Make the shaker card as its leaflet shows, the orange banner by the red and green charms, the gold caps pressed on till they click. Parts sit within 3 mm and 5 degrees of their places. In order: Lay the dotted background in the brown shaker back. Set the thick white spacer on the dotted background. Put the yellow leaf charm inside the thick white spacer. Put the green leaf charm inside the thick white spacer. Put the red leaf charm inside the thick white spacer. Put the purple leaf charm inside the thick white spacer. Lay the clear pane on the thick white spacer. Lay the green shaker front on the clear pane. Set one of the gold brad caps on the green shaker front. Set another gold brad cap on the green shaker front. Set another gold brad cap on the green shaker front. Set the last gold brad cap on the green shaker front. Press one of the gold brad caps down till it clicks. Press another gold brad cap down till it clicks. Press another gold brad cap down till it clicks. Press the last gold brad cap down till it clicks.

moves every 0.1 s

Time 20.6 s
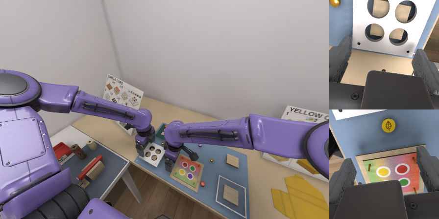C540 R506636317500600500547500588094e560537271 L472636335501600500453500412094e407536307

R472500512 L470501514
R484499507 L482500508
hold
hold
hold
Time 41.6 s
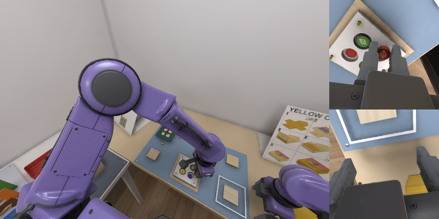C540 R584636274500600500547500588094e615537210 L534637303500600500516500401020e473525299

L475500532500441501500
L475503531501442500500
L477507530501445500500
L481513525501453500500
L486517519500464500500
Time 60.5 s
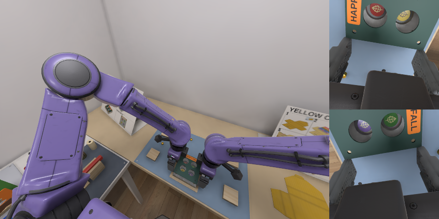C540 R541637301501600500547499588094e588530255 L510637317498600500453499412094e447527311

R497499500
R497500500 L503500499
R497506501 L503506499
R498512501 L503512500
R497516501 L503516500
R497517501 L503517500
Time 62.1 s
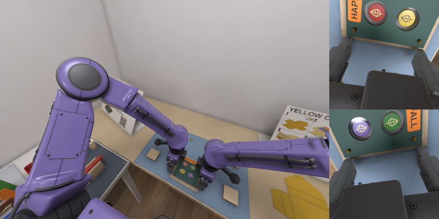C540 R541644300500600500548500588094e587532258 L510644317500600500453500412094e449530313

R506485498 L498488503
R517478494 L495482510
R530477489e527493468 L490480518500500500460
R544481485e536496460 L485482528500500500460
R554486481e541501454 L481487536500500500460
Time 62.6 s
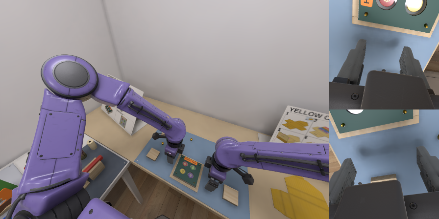C540 R550636297500600501548500588094e594530250 L507638323500600500453500412052e444529313

R560490480500499500500e542504450 L479492540500500501474
R563493478e540508448 L477496543
R564495477e538511446 L476499543
R563496477e534514445 L477501543
R558496479e528515449 L479503540
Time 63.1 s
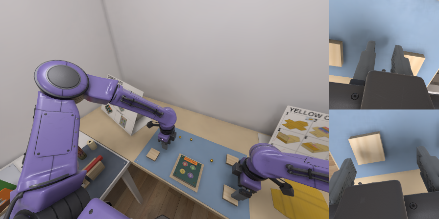C540 R573634289499600501547500588094e609533231 L499636338500600499453499412027e435532316

R550497482e522515456 L481504534
R539498486e515512466 L486505526
R528499490e510509477 L490506517
R517499494e505505487 L494505510
Re502502494
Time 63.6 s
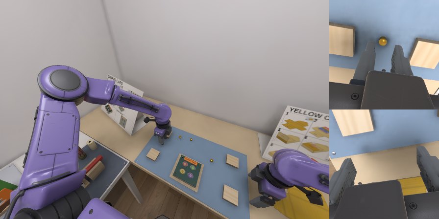C540 R585633285499600501547500588094e615538217 L494638347500600500453499412027e431536318

hold
hold
hold
L500510501
L500520501
L499526501
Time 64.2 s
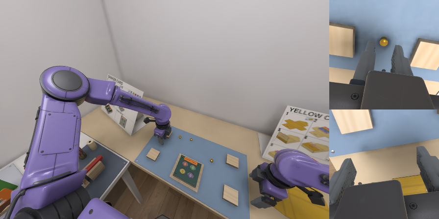C540 R586633285500600500547500588094e615538217 L494640347499600500453500412027e432537319

L500525501e504513509
L499518500e502510506
L500511500
hold
L500502500
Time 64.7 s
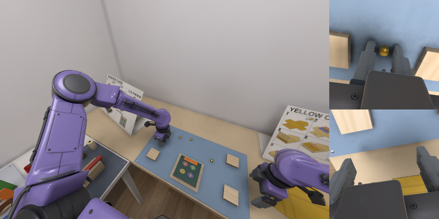C540 R586633284500600500547500588094e615538217 L494647347499600500453500412027e433540321

hold
L500500500500500499473
hold
hold
hold
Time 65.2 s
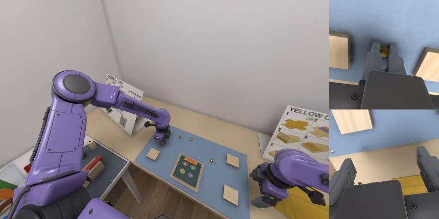C540 R586633285500600500547500588094e615538217 L494647347500600500453500412013e433540321

L500500500
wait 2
L500493500
L500485499
L502474493
L506467484
L513470468
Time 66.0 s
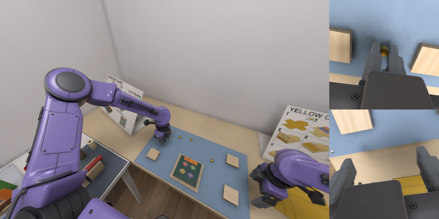C540 R586633284500600500547500588094e615538216 L494641346501600500453500412013e431537319

L519479452
L524489440e519478486
L526495433e525480486
L527498431e530481486
L527500432e533482484
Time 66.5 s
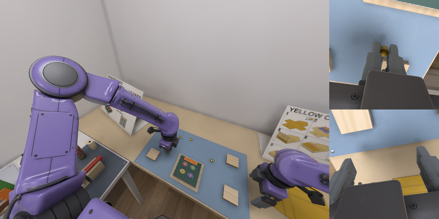C540 R586633285500600500547500588094e615538217 L502636326500600500453500412013e438529313

L525500437e533485485
L521501445
L516500457
L511501470
L506500482
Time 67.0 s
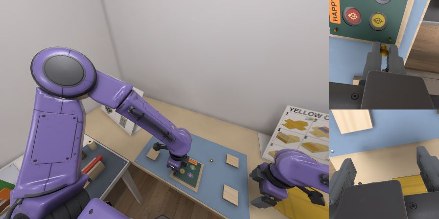C540 R586633285500600500547500588094e615538217 L510636306500600500453500412013e448524308

L504500491
hold
hold
hold
hold
L499505501
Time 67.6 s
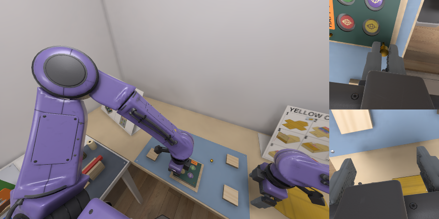C540 R586633285500600500547500588094e615538217 L511636304500600500453500412013e450524307

L498511502
L497514502
L498514502
L499512500
L500509500
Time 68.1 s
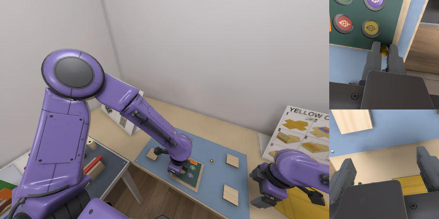C540 R586633284500600500547500588094e615538217 L510641304500600500453500412013e452525308

L500506500
hold
hold
hold
hold
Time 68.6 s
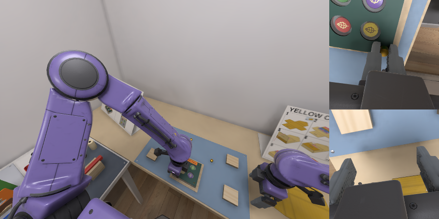C540 R586633285500600500547500588094e615538217 L510642304500600500453500412013e453525308

L500500500500500501514
hold
hold
L500500500500500500500
L500496500
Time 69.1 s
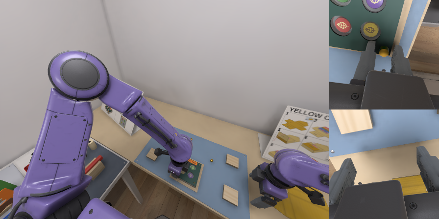C540 R586633285500600500547500588094e615538217 L510642304500600500453500412027e453526308

L502488500
L511483503
L527482509
L543486515
L557492519e533518509
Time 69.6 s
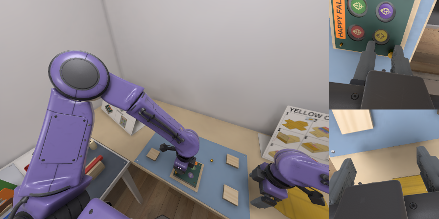C540 R586633285500600500547500588094e615538217 L518637307500600500453500412027e455526308

L565496522e541524509
L569498523e545529508
L570499523e547531505
L571500523e548534502
L567501522e547535500
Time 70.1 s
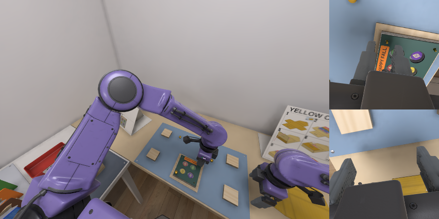C540 R586633285500600500547500588094e615538217 L541636315499600500453499412027e471535311

L561503519e543535498
L549505515
L535507511
L522507507
hold
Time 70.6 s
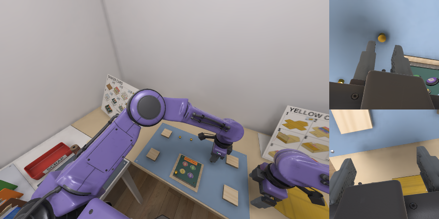C540 R586633285500600500547500588094e615538217 L559638320499600499453499412027e484547310

L505503502
hold
hold
hold
L500510500
L500520500
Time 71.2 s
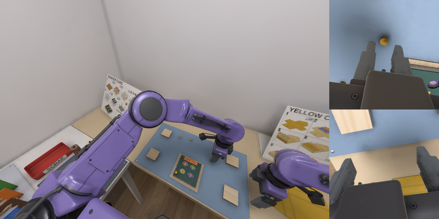C540 R586633285500600500547500588094e615538217 L560639321500600500453500412027e485548309

L499526500
L500525500
L500518500
L500511500
hold
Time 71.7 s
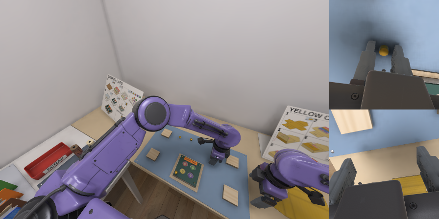C540 R586633284500600500547500588094e615538217 L560647321500600500453500412027e487552310

L500502500
hold
L500501500500500500473
hold
hold
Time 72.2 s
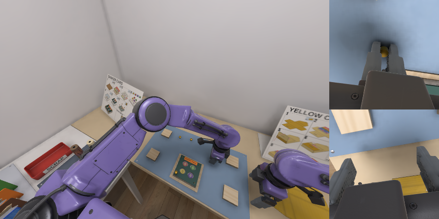C540 R586633285500600500547500588094e615538217 L560648321500600500453500412013e487553310

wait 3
L499492500
L498484499
L493472494
L485466486
L470471472e473461496
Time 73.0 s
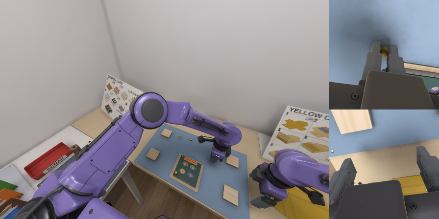C540 R586633284500600500547500588094e615538217 L558642319500600500453500412013e484548309

L457480459e468457494
L447490450e465457492
L442496446e467459488
L445499449e471465486
L451500455e476471486
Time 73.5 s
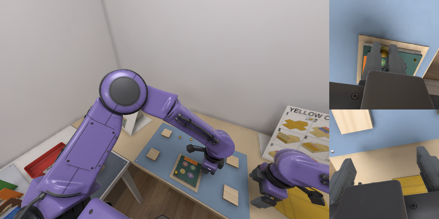C540 R586633285500600500547500588094e615538217 L541636303501600500453501412013e473532306

L462500465e482479489
L473500475
L484500485
hold
hold
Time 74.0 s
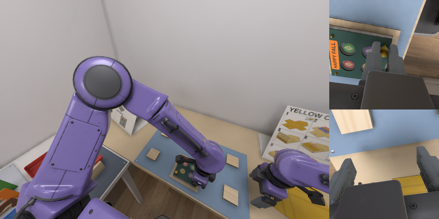C540 R586633285500600500547500588094e615538217 L531636294500600500453500412013e468526303

hold
L499500500
hold
L499501500
L498506501
L498511501
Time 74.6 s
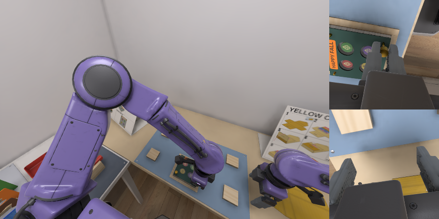C540 R586633285500600500547500588094e615538217 L530637294500600500453500412013e468526303

L498514501
L499514500
L499511500
L500509500
hold
